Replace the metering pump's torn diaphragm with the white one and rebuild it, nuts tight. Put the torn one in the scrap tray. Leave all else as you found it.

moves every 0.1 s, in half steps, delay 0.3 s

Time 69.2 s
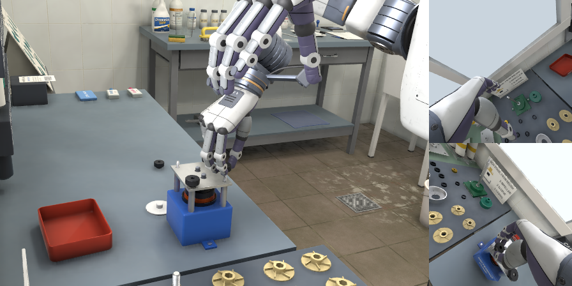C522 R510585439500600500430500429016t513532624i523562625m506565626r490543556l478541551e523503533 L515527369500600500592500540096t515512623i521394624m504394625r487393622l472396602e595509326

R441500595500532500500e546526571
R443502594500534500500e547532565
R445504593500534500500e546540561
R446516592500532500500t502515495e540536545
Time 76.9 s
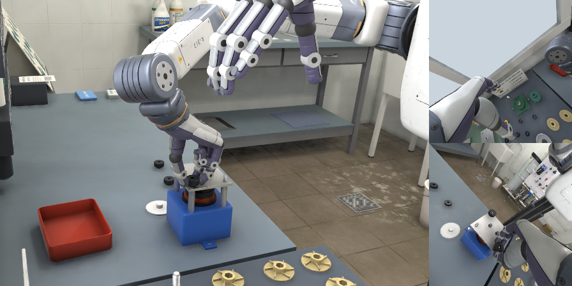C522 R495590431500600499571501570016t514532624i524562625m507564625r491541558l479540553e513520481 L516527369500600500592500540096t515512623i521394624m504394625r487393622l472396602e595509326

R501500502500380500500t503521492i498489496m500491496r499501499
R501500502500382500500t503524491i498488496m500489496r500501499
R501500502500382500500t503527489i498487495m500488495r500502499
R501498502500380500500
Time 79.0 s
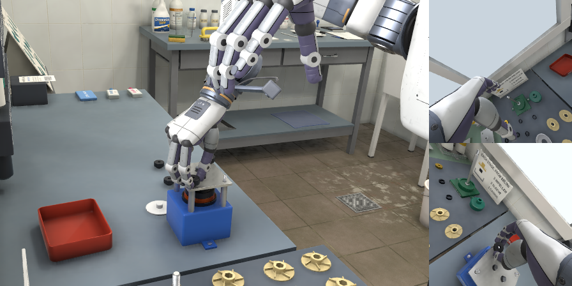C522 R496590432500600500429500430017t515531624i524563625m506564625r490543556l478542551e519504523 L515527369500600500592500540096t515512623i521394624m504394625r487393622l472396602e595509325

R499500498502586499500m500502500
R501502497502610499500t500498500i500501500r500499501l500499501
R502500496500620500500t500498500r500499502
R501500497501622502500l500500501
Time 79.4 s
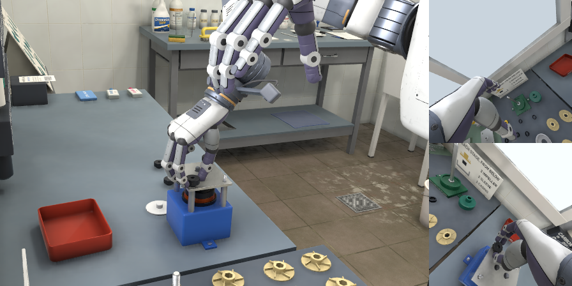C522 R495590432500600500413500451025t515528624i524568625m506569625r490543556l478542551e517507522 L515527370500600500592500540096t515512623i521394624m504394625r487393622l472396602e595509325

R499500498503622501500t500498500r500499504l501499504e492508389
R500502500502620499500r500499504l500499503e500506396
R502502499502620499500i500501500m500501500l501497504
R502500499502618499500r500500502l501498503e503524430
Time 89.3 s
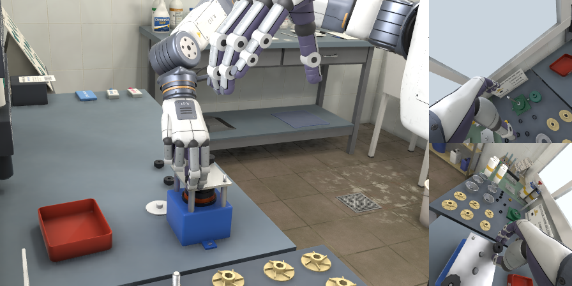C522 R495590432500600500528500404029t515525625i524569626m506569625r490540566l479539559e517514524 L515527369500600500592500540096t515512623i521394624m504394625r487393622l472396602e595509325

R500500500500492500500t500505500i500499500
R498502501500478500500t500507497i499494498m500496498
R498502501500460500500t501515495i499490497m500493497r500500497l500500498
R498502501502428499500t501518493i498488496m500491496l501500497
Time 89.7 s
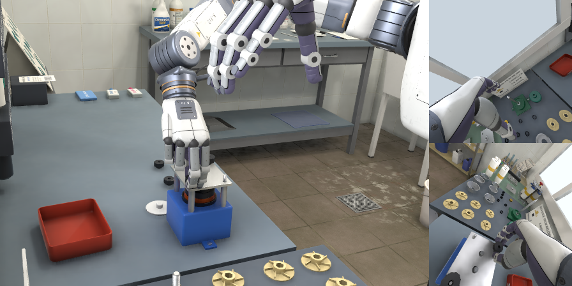C522 R495590432500600500530500405021t515530625i524565626m506565626r490540566l479539559e517514524 L516527369500600500592500540096t515512623i521394624m504394625r487393622l472396602e595509325

R500500500503400501500t502519493i498487496m500491496r500500497
R500500500500384500500t502516495i498488496r500500497l501501497
R500500500500380500500t502512496i499490497m500493497r500500497
R498500501500380500500r500500497l500500498
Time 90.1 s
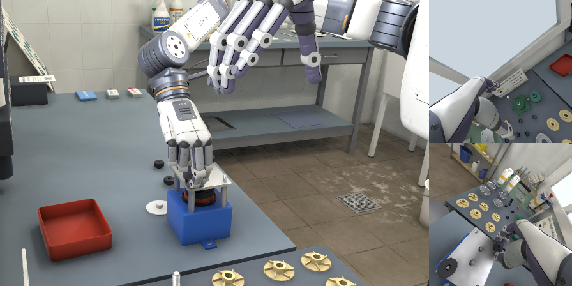C522 R495590432500600500556500417017t515532624i524565626m506564625r490540563l479539557e515518519 L516527370500600500592500540096t515512623i521394624m504394625r487393622l472396602e595509325

R498500501503380501500t502513496i498490497r500500497l500500498
R498500501503378501500t502514496l500500498e509496402
R498500501503380501500t502517495i498489497m499492497r500501498l500501498
R498498501500380500500t502518494i498488496m499491496
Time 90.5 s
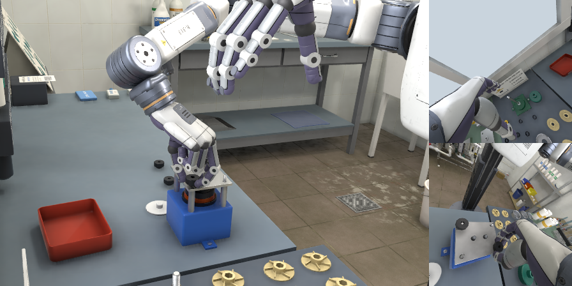C522 R495590431500600499599500483017t515532624i524564626m506564625r491540560l479540554e512523498 L516527369500600500592500540096t515512623i521394624m504394625r487393622l472396602e595509326

R498498501500380500500t503520493i498487496m500490496r499501499l500501499e512462451
R498500501500380500500r499501499l500501499e514446467
R498498501501380502500
R498498501501380502500r500502499
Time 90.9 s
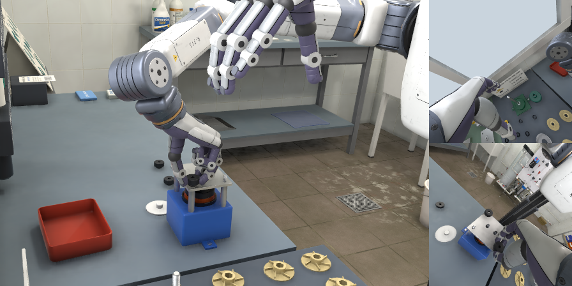C522 R495590431500600499579500562017t514532624i524564626m505564625r491540557l479541552e513522481 L516527369500600500592500540096t515512623i521394624m504394625r487393622l472396602e595509325

R498500501500380500500
R498500501500380500500
R498500501500382500500
R498498501500380500500
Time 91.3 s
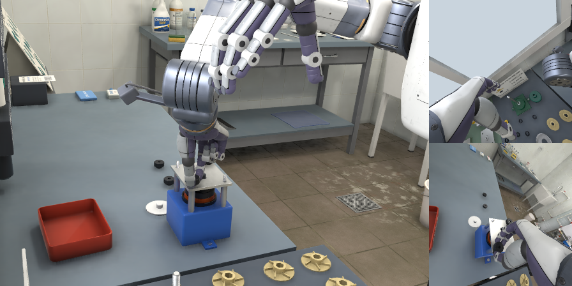C522 R495590431500600500507500600017t514532624i524563625m506564625r490542556l478542551e515512478 L516527369500600500592500540096t515512623i521394624m504394625r487393622l472396602e595509325

R498498501499380498500
R498500501497380499500t505522492i498490496
R498500501497380499500
R500498500497380499500
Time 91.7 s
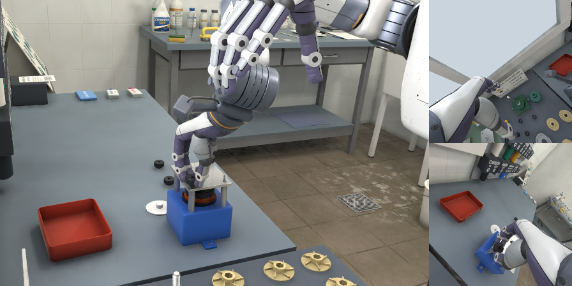C522 R495590431500600501430499572017t514531624i524562625m506563625r490543556l478542551e515505486 L516527369500600500592500540096t515512623i521394624m504394625r487393622l472396602e595509325

R500498500499380498500t504522492i499490497m499493497e508524623
R500500500499382498500
R500498500497390499500
R500498500496424501500
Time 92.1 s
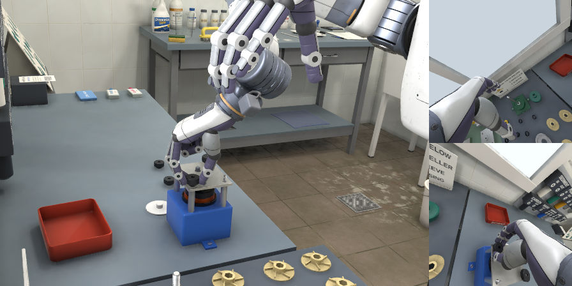C522 R495590432500600501400500497017t516530624i523562625m506562624r490543556l478542551e516501505 L516527370500600500592500540096t515512623i521394624m504394625r487393622l472396602e595509325

hold
R501498497496494498500t501521493i497488496
hold
hold
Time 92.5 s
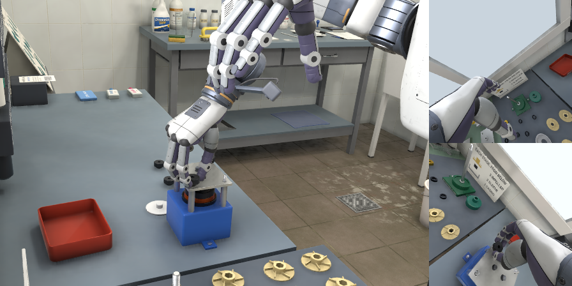C522 R495590432499600502427500432016t517531624i524563625m505562624r490543556l478542551e518505523 L516527370500600500592500540096t515512623i521394624m504394625r487393622l472396602e595509325

R499498498499502498500t500512497i499493498m500496499e499512506
R499500498500506500500t500501500i501499500m500499500e497520507
R499500498500522500500t500498500i501502500m500502500e493526497
R500500500500542500500t501497500i500504500m500504500
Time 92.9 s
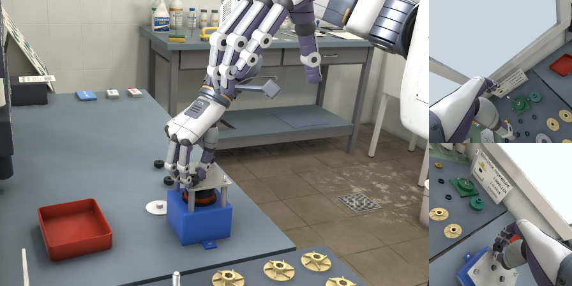C522 R495590432500600500429500430017t517531624i523564625m505562624r490543556l478542551e519505524 L515527370500600500592500540096t515512623i521394624m504394625r487393622l472396602e595509325

R502500499499574498500t501497499i500505500m500505500
R501500497500602500500m500503500
R499502496500616500500t500498500i500502500m500502500r500499502l500499501e478504396
R501502497501622502500t499499500m501501500r500497503l501497503
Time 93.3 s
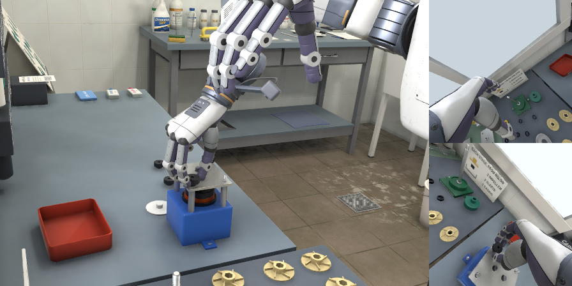C522 R495589432500600500419500441022t516528625i524565625m505564624r490543556l478542551e517509523 L515527370500600500592500540096t515512623i521394624m504394625r487393622l472396602e595509326

R502500499503622501500m501502501r500498506l500498505e489508387
R502500499502622499500r500499504l500499503e496508394
R499500498502620499500t499499501l500500502
R500502500502620499500r500500502l501500502e505512415
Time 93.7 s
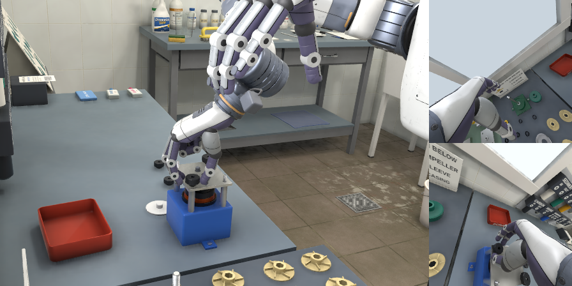C522 R495590431500600499401500512028t517525624i524569626m505567625r490541558l478540552e514510506 L516527369500600500592500540096t515512623i521394624m504394625r487393622l472396602e595509326

R500502500502618499500t499500500e510500426
R500500500500620500500r500500502e512492436
R500498500500618500500r500500502l500500502e508506451
R497498499500618500500r500500502
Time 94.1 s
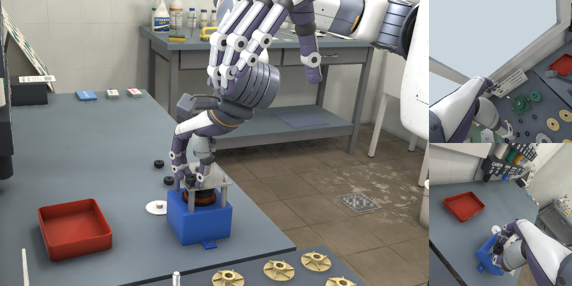C522 R495590431500600500443501582030t516524625i524569626m506569625r490540562l478539556e513513487 L516527369500600500592500540096t515512623i521394624m504394625r487393622l472396602e595509326

R498502501500620500500r500500502l500500502
R498502501500620500500
R498500504500618500500
R499500503500616500500e491514547
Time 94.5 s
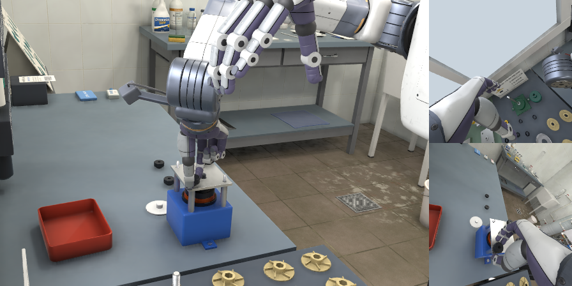C522 R495589431500600500523500597029t515525624i524569626m506569625r490540565l479539559e515514477 L516527369500600500592500540096t515512623i521394624m504394625r487393622l472396602e595509325

R499500503500618500500
R499500503500620500500
R499500503498620501500
R499502503498620501500
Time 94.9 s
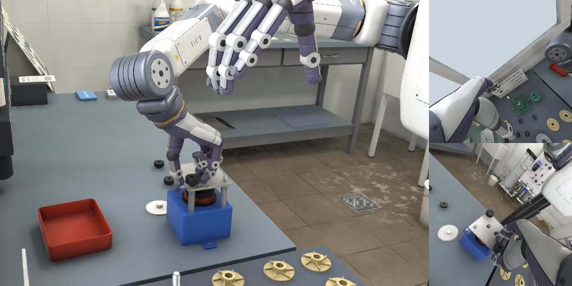C522 R495590431500600500587500549029t515525624i524569626m506569625r490540566l479539560e513520482 L515527369500600500592500540096t515512623i521394624m504394625r487393622l472396602e595509325

R501500502498620501500
R504498502498618501500
R503498501498620501500
R503500501497612502500
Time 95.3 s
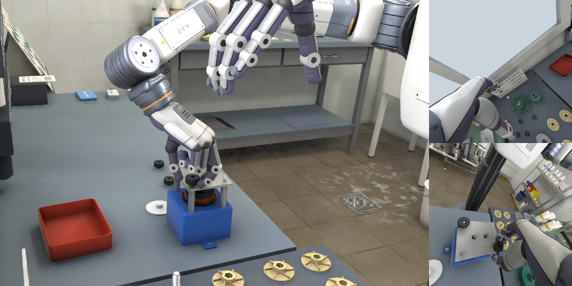C522 R494590432500600501595501468029t515525624i524569626m506569625r490540566l479539560e512520501 L515527369500600500592500540096t515512623i521394624m504394625r487393622l472396602e595509325

R503498501496574501500
R504498499
hold
hold
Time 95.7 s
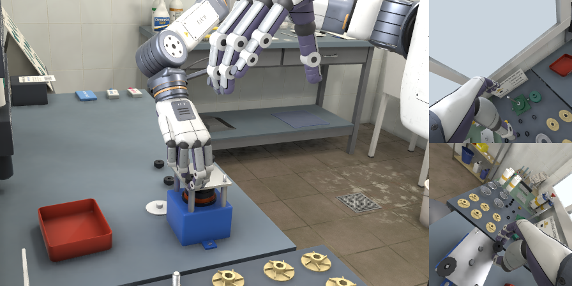C522 R494590432500600501541501409029t515525624i524569626m506569625r490540566l479539560e515515521 L515527370500600500592500540096t515512623i521394624m504394625r487393622l472396602e595509325

hold
R499500503t500504500i500494500m500495500
R499500503501498502500
R499500503501496502500t500504500i500494500m500494500
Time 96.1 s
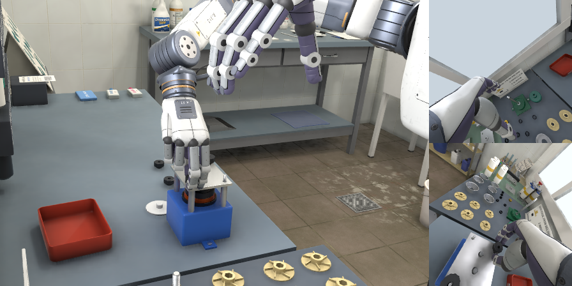C522 R495589432500600500529500404029t515525624i524569626m506569625r490540566l479539560e517513523 L515527369500600500592500540096t515512623i521394624m504394625r487393622l472396602e595509325

R500500500500492500500t500504500i499499499m500499499
R500502500500478500500m500500499
R499502503500460500500t500502499i499496499m500497499
R498500501502428499500t501510497i499491498m500492498r500500498l500500498
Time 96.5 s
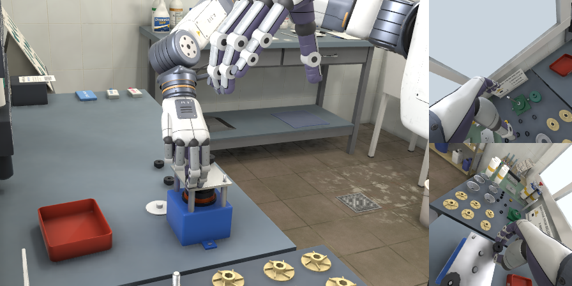C522 R495589432499600500530500405021t515529624i524565626m506565626r490540566l479539560e517513523 L516527369500600500592500540096t515512623i521394624m504394625r487393622l472396602e595509325

R497500499502400499500t501517494i499486497m500488496r500500497l501500497
R500502500500382500500t501519494i498485496m499487495r500500497
R498500501500380500500r500500497l501501497
R499500503500380500500r500500497e494504384
